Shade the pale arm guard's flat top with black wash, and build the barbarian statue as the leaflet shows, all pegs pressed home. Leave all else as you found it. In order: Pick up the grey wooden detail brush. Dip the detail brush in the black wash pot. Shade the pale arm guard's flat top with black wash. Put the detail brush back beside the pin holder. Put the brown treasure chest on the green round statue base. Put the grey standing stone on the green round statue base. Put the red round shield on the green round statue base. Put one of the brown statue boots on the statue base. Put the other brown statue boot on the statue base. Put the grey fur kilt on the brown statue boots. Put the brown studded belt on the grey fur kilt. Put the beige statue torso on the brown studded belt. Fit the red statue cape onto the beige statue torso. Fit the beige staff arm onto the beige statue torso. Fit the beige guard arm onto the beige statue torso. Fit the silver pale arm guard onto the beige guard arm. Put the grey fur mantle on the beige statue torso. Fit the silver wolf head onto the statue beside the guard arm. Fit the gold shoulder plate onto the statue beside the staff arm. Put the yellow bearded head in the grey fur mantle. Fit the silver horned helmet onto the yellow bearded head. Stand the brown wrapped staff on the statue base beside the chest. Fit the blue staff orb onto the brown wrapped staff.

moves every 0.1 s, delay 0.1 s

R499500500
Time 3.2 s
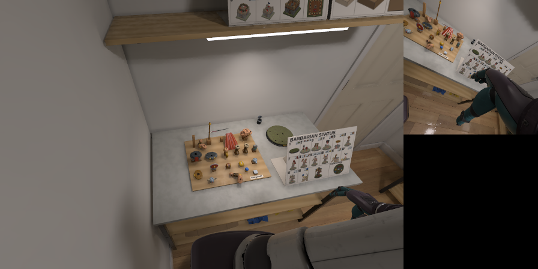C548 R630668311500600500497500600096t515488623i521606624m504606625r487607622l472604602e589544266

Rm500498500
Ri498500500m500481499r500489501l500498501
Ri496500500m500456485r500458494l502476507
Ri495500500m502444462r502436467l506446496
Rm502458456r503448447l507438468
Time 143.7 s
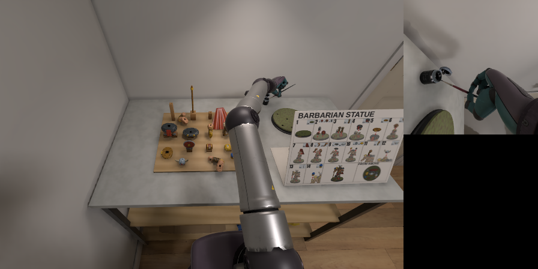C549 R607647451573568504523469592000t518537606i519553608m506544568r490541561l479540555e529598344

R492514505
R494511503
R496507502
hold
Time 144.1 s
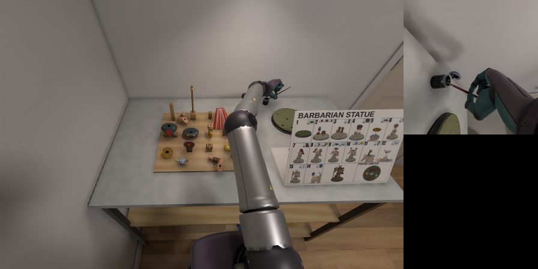C549 R604652453573568504523469592000t518537606i519553608m506544568r490541561l479540555e529602344

R500500499
R503495497
R506489495
R509482492
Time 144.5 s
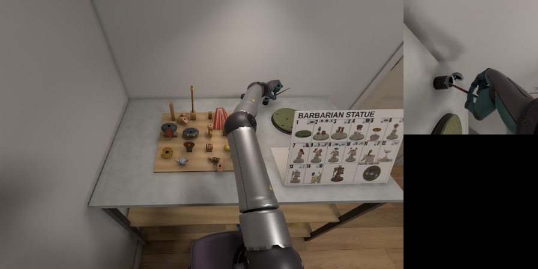C549 R604652453573568504523469592000t518537606i519553608m506544568r490541561l479540555e529602344

R512477490
R513474488500501500500
R511472488500503501500
R505476484499505501500
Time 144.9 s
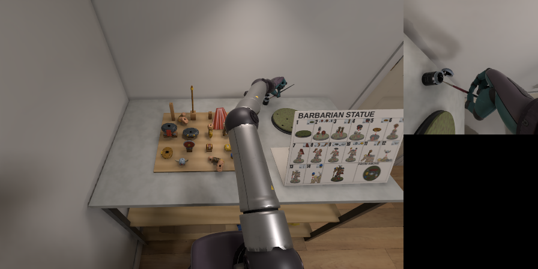C549 R608644450573568504524469592000t518537606i519553608m506544568r490541561l479540555e530595343

R496481478499507502500
R486486468498510502500
R478488459498513503500
R472490450498515504500
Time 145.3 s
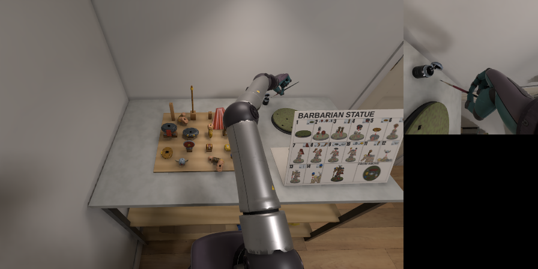C549 R605638441571570495534472590000t518537606i519553608m506544568r490541561l479540555e523587339

R469490444498517504500
R467490440498518504500
R467490439497518505500
R467490439498518505500
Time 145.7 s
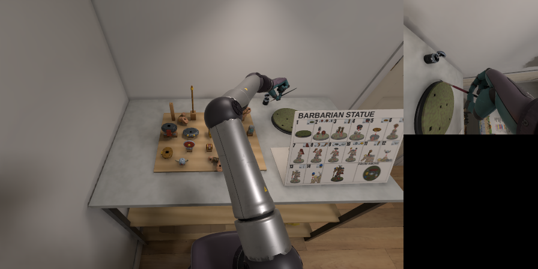C549 R596635424567573483549475583000t518537606i519553608m506544568r490541561l479540555e509578331

R467490440498518505500
R467490440498518505500
R467490439498518505500
R468490439498518505500
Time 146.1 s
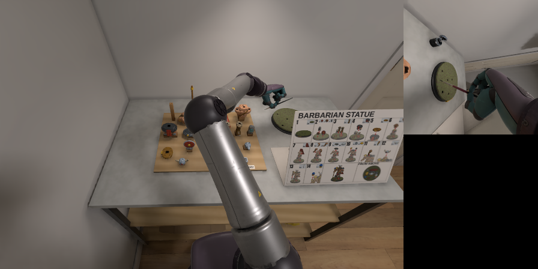C549 R583632401556576468568480570000t518537606i519553608m506544568r490541561l479540555e499570321

R467490439499518505500
R468490439499518505500
R468490439499518505500
R468490439500519505500
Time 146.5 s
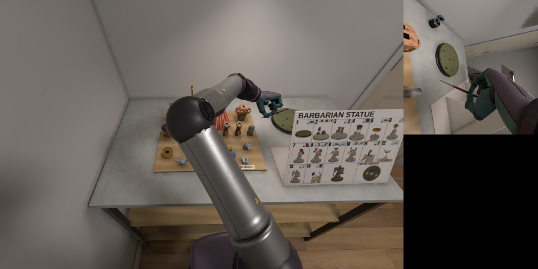C549 R571629381544579457582484555000t518537606i519553608m506544568r490541561l479540555e492562309

R468490439500519505500
R468490439500518505500
R468490439500518505500e491483461
R469490439500518505500
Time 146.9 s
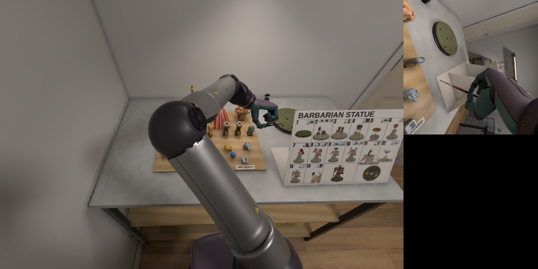C549 R561626363532581451591488540000t518537606i519553608m506544568r490541561l479540555e489556296

R470493441500518505500
R472503446500517505500
R476516453501516505500
R484534467501516504500
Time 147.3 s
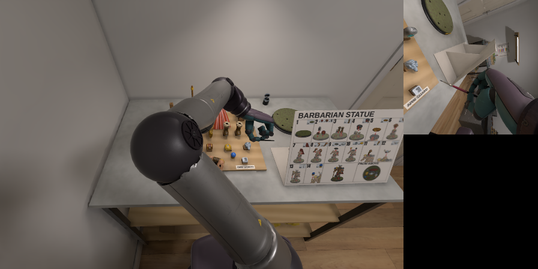C549 R549627343516583447598494519000t518537606i519553608m506544568r490541561l479540555e487551284

R492546481501516504500
R499548492501514503500
R501542497501511503500
R502532498501507502500
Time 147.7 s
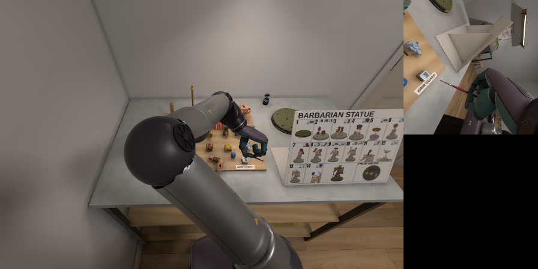C548 R549636344505584446600497504000t518537606i519553608m506544568r490541561l479540555e487553296

R501523498
R501515499
R501509499
hold
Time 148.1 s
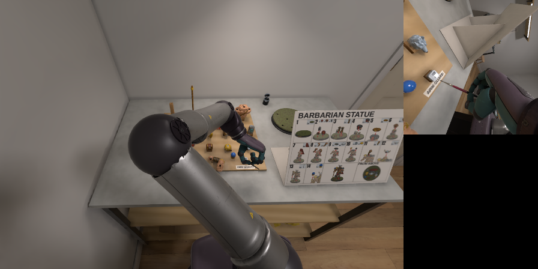C549 R546648338502584446600498500000t518537606i519553608m506544568r490541561l479540555e483559294

hold
hold
hold
R504500502
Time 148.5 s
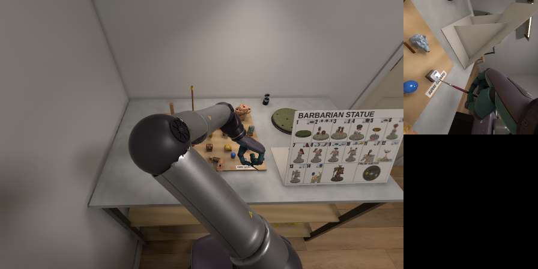C549 R546648338502585447600498500000t518537606i519553608m506544568r490541561l479540555e483560294

R506502504
R507504505
R507505504
R505505502
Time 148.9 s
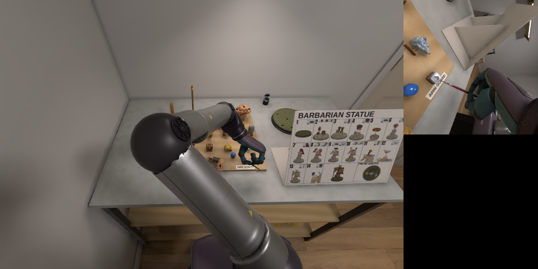C549 R548649339502585447600498500000t518537606i519553608m506544568r490541561l479540555e483561297

R503505500
hold
hold
hold
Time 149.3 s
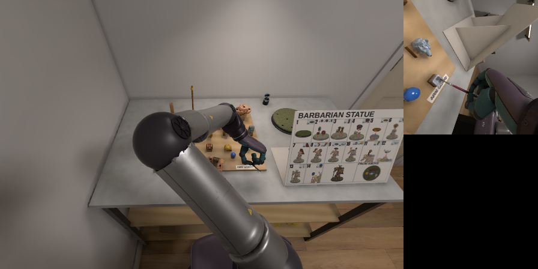C549 R549651340502585447600498500000t518537606i519553608m506544568r490541561l479540555e483561298

hold
hold
R500500499
R500500497
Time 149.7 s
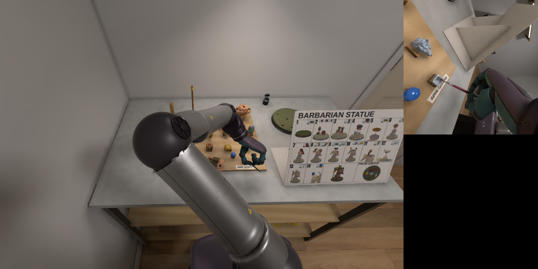C549 R549651340502585447600498500000t518537606i519553608m506544568r490541561l479540555e483561298

R499500494
R498500493
R498500493
R498499498
